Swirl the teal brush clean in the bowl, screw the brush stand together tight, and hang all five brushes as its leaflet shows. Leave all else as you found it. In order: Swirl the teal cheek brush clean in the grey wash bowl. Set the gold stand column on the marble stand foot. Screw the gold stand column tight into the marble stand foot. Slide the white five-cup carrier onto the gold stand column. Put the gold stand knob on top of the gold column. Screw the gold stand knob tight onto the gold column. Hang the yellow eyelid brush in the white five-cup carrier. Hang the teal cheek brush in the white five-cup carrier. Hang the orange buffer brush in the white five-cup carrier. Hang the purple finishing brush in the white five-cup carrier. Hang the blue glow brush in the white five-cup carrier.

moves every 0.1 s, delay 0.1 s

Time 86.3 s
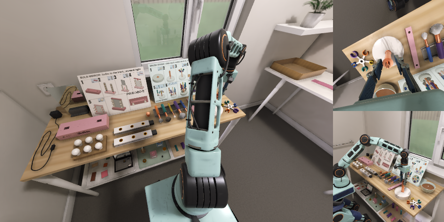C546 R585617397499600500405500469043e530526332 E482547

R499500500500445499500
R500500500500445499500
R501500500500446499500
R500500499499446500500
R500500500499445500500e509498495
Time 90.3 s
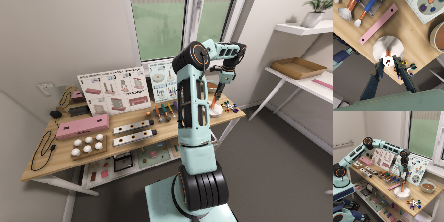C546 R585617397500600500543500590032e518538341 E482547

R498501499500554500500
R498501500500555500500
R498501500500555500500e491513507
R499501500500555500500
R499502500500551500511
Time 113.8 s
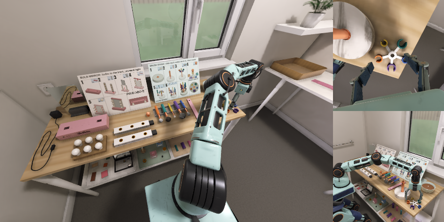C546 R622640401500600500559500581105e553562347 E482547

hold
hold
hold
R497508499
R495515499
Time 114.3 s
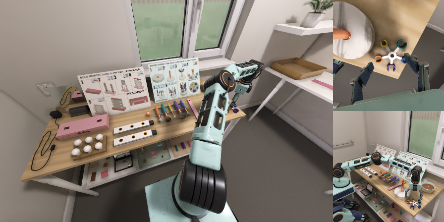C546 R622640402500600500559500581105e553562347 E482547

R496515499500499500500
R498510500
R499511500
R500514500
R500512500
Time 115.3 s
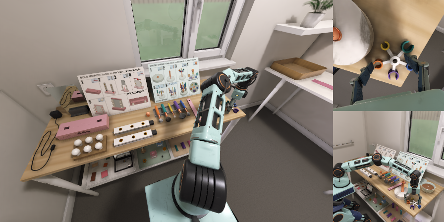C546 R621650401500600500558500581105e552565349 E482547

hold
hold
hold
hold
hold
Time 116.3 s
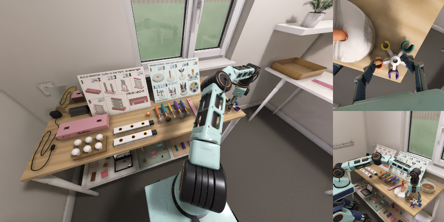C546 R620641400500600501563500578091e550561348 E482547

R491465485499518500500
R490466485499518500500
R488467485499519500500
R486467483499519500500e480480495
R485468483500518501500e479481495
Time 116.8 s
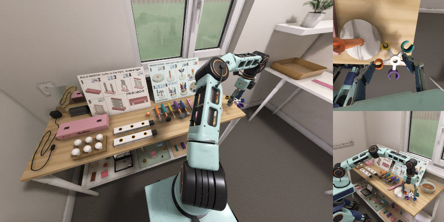C546 R614622392501600500586499551091e539548345 E482547

R483469483500518501500
R482470482499519501500
R480471483499519500500
R477473484499518500500
R475475485499518500500
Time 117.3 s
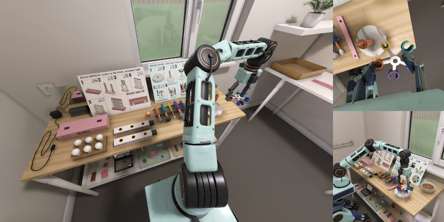C546 R604607382501600501598499518091e526537341 E482547

R472477487499519501500
R469479490499519501500e471492492
R466485498499518500500e470498495
R465493507499518500500
R469502517499518501500
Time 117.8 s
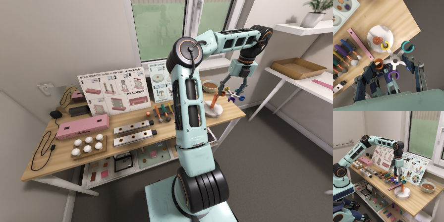C546 R586597380501600500598499482091e510533337 E482547

R474508525500518501500
R480513531500518501500
R485515531500518500500
R492513525501515500500
R496508517501511500500
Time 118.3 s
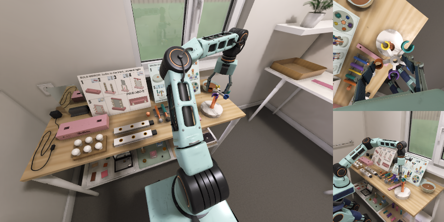C546 R576603394500600499587499451091e507541342 E482547

R499503508501506500500
hold
hold
hold
hold
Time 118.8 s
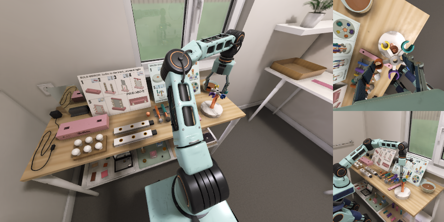C546 R576604396500600500585500447091e507542342 E482547

R507502507e509507506
R514505513e518511509
R511509510e513508507
R504510503e502505503
R500510500
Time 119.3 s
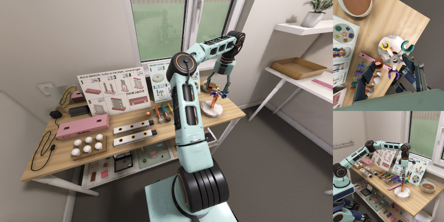C546 R580607400500600500585500447091e512546346 E482547

R500511500
R500510500
R499510500
R499509500
R500508500
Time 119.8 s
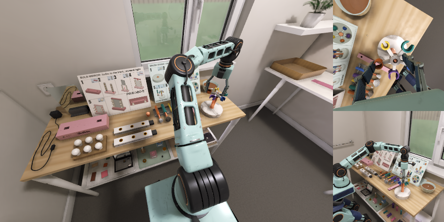C546 R580613400500600500585500447091e511548346 E482547

R500505500
hold
hold
R500502500500500501514
hold
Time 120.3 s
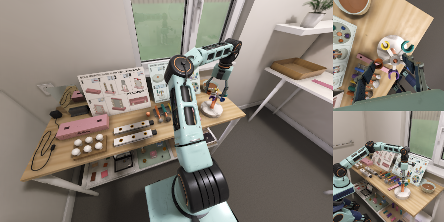C546 R580614400501600500585499447091e510548346 E482547

hold
hold
hold
hold
R500485500
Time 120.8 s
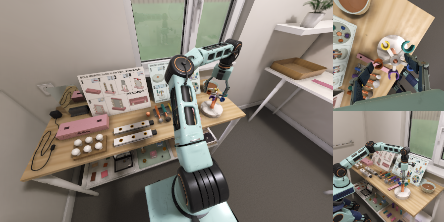C546 R580614400500600500585500447105e511548346 E482547

R497471500500499500460
R480471497500492500460e486487490
R462481495500486500460e469487486
R452489494500483500460e461487482
R452494493500482500460e463488480
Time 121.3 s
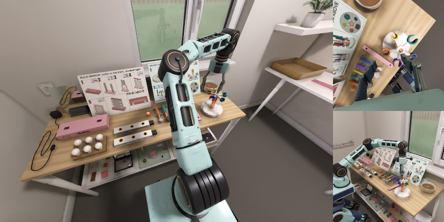C546 R569603399500600500592500460077e505543342 E482547

R452497493499482500500e465490479
R450499493499482500500e466491479
R451502493499482500500e468493478
R452504493500483500500e470494477
R451506493499483501500e472495477
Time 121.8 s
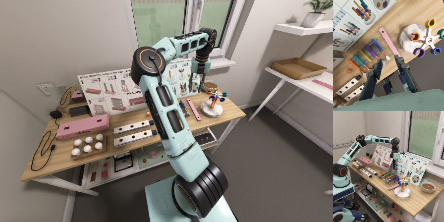C546 R539603394501600501600499496044e481536327 E482547

R452507493499482500500e475496478
R452509494499482500500e476498477
R452510493500482501500e478499478
R453512493500483501500
R453513494500483500500
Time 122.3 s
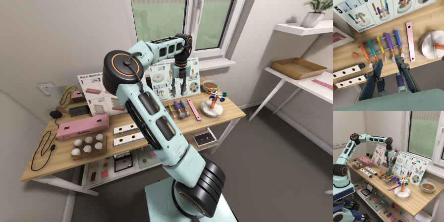C546 R516607391500600500596500527044e471535317 E482547

R453515494500482500500
R454516493499482500500
R455518493499482500500e484505484
R455520494500482501500e485507485
R456523494500483501500
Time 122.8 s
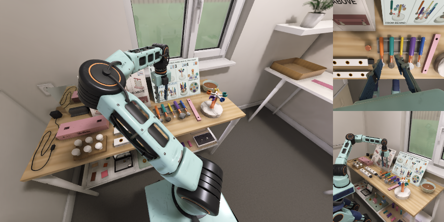C546 R488617387500600500580500560044e459537305 E482547

R459525494500483500500
R460529495500482500500
R464530496500483501500
R474525497500486501500
R485518497500490501500e493508497
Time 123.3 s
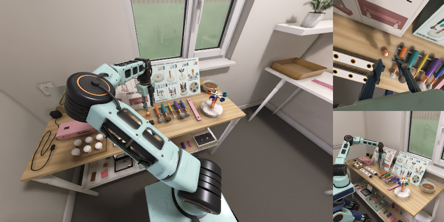C546 R468632385501600499557500582044e454542301 E482547

R494509498501494501500e496504498
hold
R500499500500500500500
hold
hold
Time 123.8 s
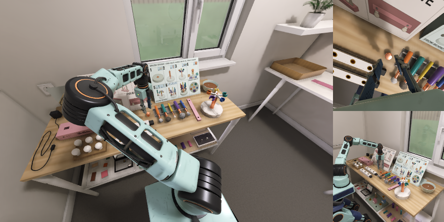C546 R466634384500600500553500585044e452543300 E482547

hold
R501512500
R501524500
R500527501
R500523500
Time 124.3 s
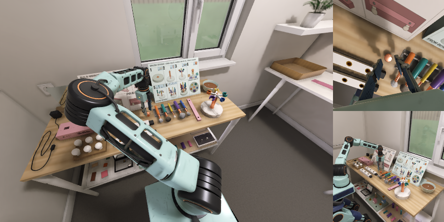C546 R467642384500600500553500585044e451546302 E482547

R501516500
R500509500
hold
hold
R500500500500500500469
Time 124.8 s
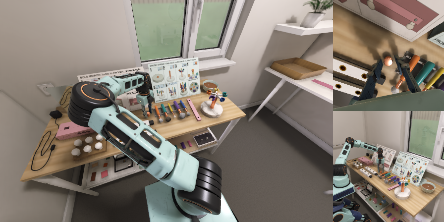C546 R467647384500600500553500585044e451548303 E482547

hold
hold
hold
hold
hold
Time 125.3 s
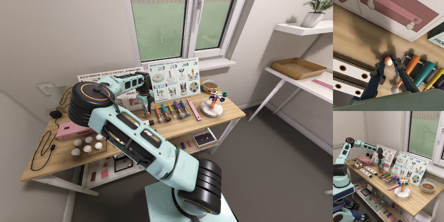C546 R467647384500600500553500585028e451548303 E482547

hold
hold
R500488500
R502475500500499500500e503490495
R515464502500493500500e509483498
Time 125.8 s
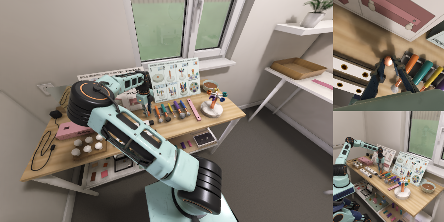C546 R467642384500600500552500585028e451546302 E482547

R529462504500486500500e517477503
R538462507500483500500e522475507
R541465507500482500500e523477509
R542468507499482499500
R544470507499482499500
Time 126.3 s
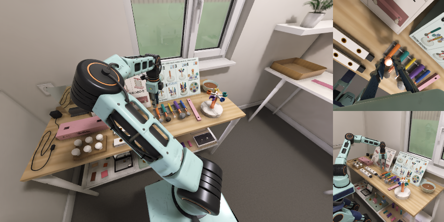C546 R487622388500600500524500597028e463533305 E482547

R546473508500482500500
R547475508500483500500
R548476508500483499500e525489513
R549478508500482499500e525491514
R550480509500482499500e528491515
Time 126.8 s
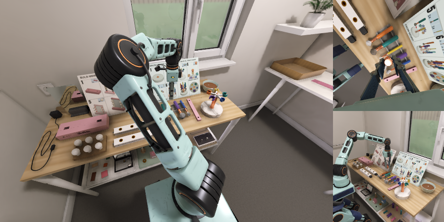C546 R510609391500600500494500600028e475526311 E482547

R551482509500482500500e530492516
R550483509501483500500e530495516
R551485508501483499500
R551486508500482499500
R552488508500482500500
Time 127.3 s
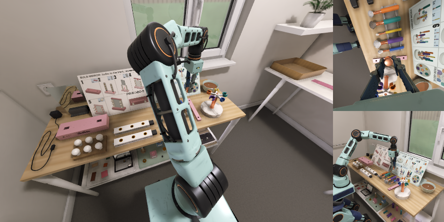C546 R540599396500600500458500591028e495522321 E482547

R553490508500482500500
R553492508501483499500e533507519
R553494508501483499500e534510519
R552497507500482500500e537510517
R554501506500482500500e539512516
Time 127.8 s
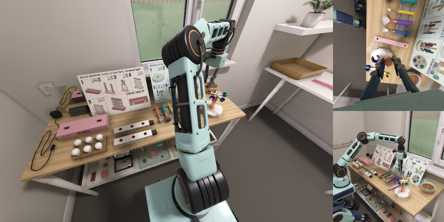C546 R569595401500600499430500571028e515527332 E482547

R552505505501483499500e538513514
R539508504501486499500e528512509
R524507502501489499500
R510504501
R503501500
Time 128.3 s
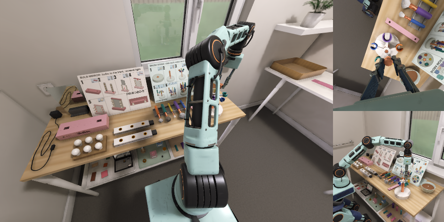C546 R587598402500600500415500553028e529532336 E482547

R500500500500500500500
hold
hold
R494507491
R488512483
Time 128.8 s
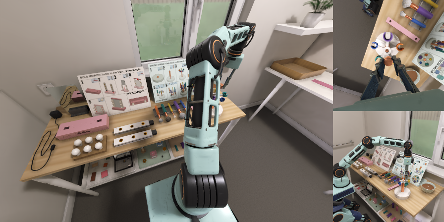C546 R587600401500600500415500553028e527531335 E482547

R491510487
R497507495
R500507500
R500507500
R500507500
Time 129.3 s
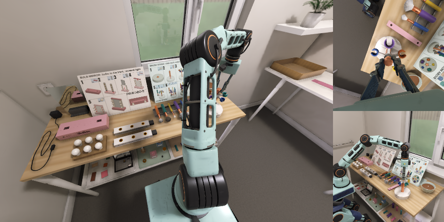C546 R584604397500600500415500553028e524528334 E482547

R500507500
hold
hold
R499502500500523500500
R499502500500546501500e491509508
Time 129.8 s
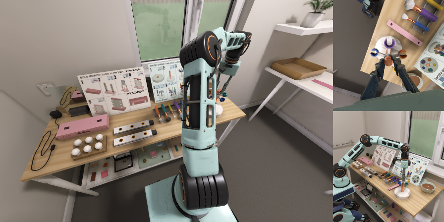C546 R585605398500600500418500557028e524529334 E482547

R499503500500554501500
R498503500500555501500
R498503500500555501500
R498503500500556501500e492512509
R498503500500556501500
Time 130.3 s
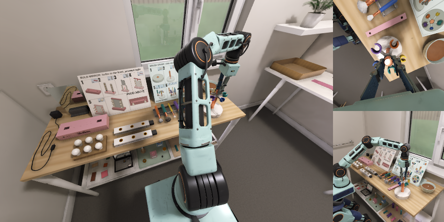C546 R585606397500600500505500600028e520533338 E482547

R498503501500555501500
R498503501501555500500e493513509
R498503501500555500500
R498503501500556500500
R499503501501555500500e494512507
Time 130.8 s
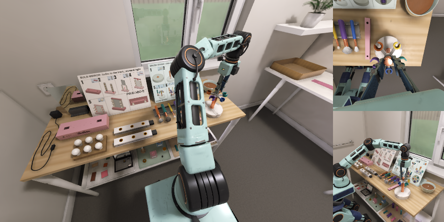C546 R585605397500600500588500547028e516540342 E482547

R499503501501555500500
R499503501500551500500
R499503501500533500500
R499503501500512500500
hold
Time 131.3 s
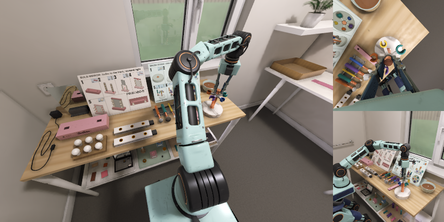C546 R585605397500600500595500468028e514544345 E482547

hold
R499503501500500500510
hold
hold
hold
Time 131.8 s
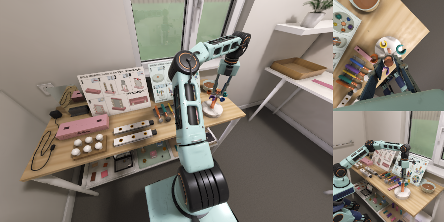C546 R584606397500600500595500468038e514544345 E482547

R500500500500496500500
R500500501500477500500e501498499
R501500500500456500500
R501499500500447500500
R500499500500445500500e504490494
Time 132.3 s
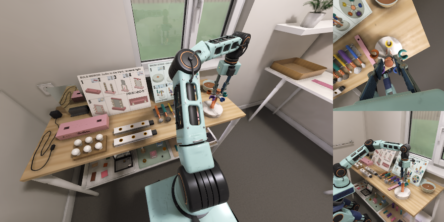C546 R584606397500600500599500512038e515543344 E482547

R500500500500446499500
R500500500500446499500
R500499500500446500500e506489494
R500500500500446500500
R500500500500446500500
